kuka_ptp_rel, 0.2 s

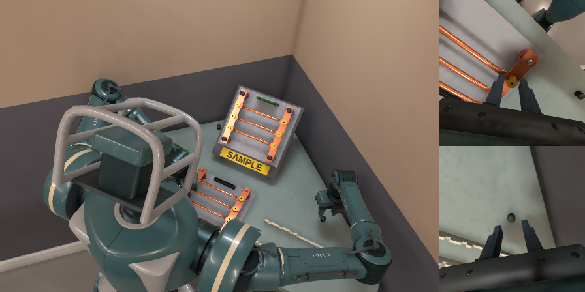R joints 78 60 -97 84 -95 71 -11, 488 -383 60, 1 0 -100, 59 -81 0, 36. L joints 93 28 -120 125 74 -65 -54, 305 90 65, 0 -1 -100, -43 90 -1, 28. Torso joints 486. Base. Camera -228 -315 1178, 56 28 -78, 47 -88 2

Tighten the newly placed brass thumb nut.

R: PTP_REL {A1 0.17, A2 0.05, A3 0.04, A4 0.13, A5 0.02, A6 0.21, A7 0.07}
L: PTP_REL {A1 -2.56, A2 1.39, A3 2.97, A4 0.28, A5 -1.01, A6 -2.99, A7 24.89}
SET_torso({t1 -1.5})
